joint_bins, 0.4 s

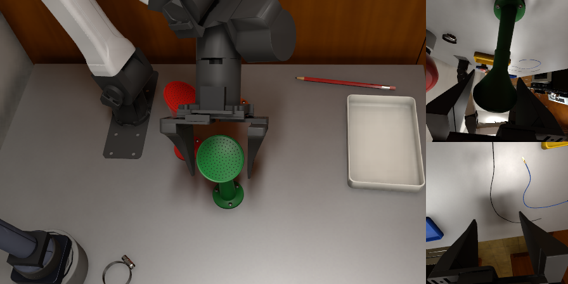R joints 1 23 76 80 90 1, 397 -295 125, 3 -1 -100, 0 100 -1, 75. L joints 21 -21 131 47 44 -60, 250 123 114, -1 -77 -64, 100 -1 0, 75. Camera 329 -197 675, -14 54 -83, 99 10 -10

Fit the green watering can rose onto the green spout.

128 128 128 128 128 128 255 110 128 113 166 123 101 255
